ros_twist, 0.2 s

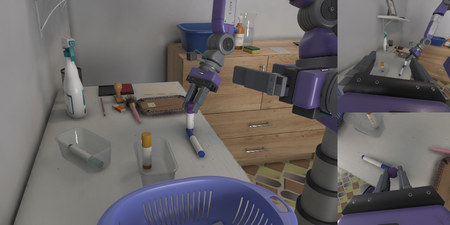R 450 -142 81, 51 35 -79, 56 -83 0, 24. L 440 233 306, 40 -91 -7, -91 -39 -12, 94. Camera 701 691 463, -19 -89 -42, -98 21 1

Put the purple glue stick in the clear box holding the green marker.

right_twist: {linear: {x: 0.005, y: 0.003, z: 0.096}, angular: {x: 0.00, y: 0.00, z: 0.00}}
right_gripper: {position: 0.000}
left_twist: {linear: {x: 0.000, y: 0.000, z: 0.000}, angular: {x: 0.00, y: 0.00, z: 0.00}}
left_gripper: {position: 0.094}
